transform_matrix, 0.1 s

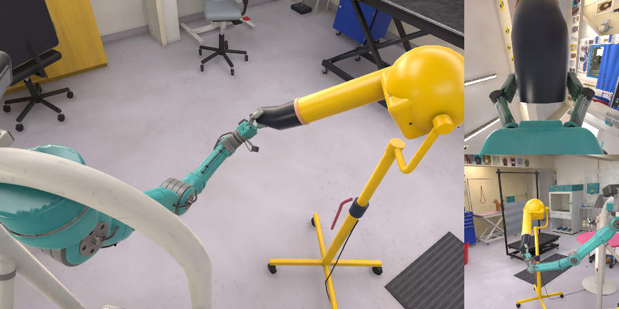R 1055 -325 991, 31 -66 68, 53 -47 -70, 85. Camera 62 -362 1819, 66 12 -74, 21 -98 3
matrix: -0.788 0.530 0.313 1.055 -0.581 -0.474 -0.661 -0.325 -0.202 -0.703 0.682 0.991; gripper: 0.085

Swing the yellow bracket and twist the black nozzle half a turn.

matrix: -0.830 0.454 0.324 1.068 -0.536 -0.490 -0.687 -0.330 -0.153 -0.744 0.650 0.992; gripper: 0.076
